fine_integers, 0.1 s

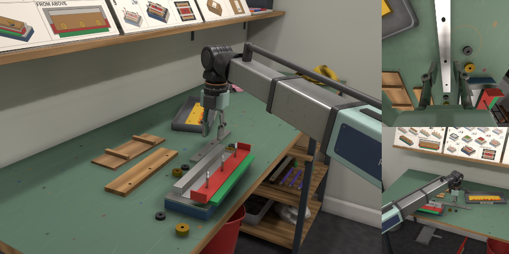R 707 -379 44, 0 0 -100, -100 -8 0, 36. Base. Camera 235 565 469, 47 -81 -36, -86 -51 3
70655,-37898,4376,-23092,21300,-49,3567,0,0,0

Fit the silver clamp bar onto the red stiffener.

70655,-37898,2476,-23091,21301,-44,3567,0,15,0
